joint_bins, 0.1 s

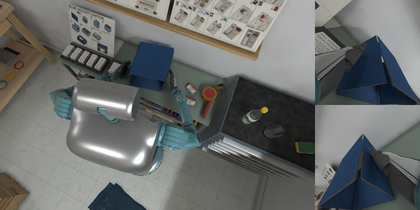R joints 11 27 -30 91 88 -19 39, 487 -79 982, 18 98 -7, 93 -19 -30, 30, tips 55 104 75, 27 144 97, 5 153 102. L joints 20 49 -53 93 27 8 120, 479 151 983, 24 -97 -7, -92 -25 30, 30, tips 55 -104 74, 26 -143 96, 4 -153 102. Torso joints 431. Base. Camera -95 -224 2072, 32 10 -94, 27 -96 -1

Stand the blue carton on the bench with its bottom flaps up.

129 126 126 129 120 129 136 78 128 128 128 128 128 128 128 128 128 127 124 130 128 127 124 126 77 128 128 128 128 128 128 128 128 128 128 128 128 128
